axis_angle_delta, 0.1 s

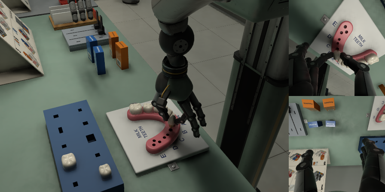R 442 -301 271, 0 0 -100, 0 100 0, 126, tips 0 -75 145, 23 74 147, 0 74 147, -23 74 147. L 316 98 82, -2 1 -100, 59 -81 -2, 13, tips 0 16 145, 23 -78 145, 0 -14 146, -23 -80 145. Base. Camera 633 580 599, -35 -71 -61, -90 44 0

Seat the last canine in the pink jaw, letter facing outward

right index: 0.0 0.0 0.0
left position: 0.1 -0.1 -0.8; rotation: 0.94 0.34 -0.07 0.6; gripper: 0.0; thumb: 0.0 -0.9 -0.3; index: 0.0 0.0 0.0; middle: 0.0 1.3 -0.5; ring: 0.0 0.0 0.0
base: 0.0 0.0 0.0
